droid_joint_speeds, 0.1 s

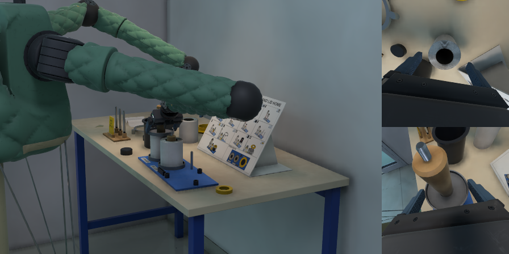R joints 74 52 -97 129 -122 35 15, 601 -24 133, 24 69 -68, 95 -32 0, 103. L joints 103 28 -125 87 105 -62 78, 871 139 128, 0 0 -100, 44 -90 0, 108. Torso joints 681. Base. Camera -720 -1828 697, 61 75 -24, 78 -63 0

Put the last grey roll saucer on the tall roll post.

[0.03, -0.01, -0.02, -0.01, 0.07, 0.02, -0.03, 0.15, 0.00, 0.00, 0.00, -0.01, 0.00, 0.00, -0.01, 0.02, -0.001, 0.000, 0.000, 0.00]
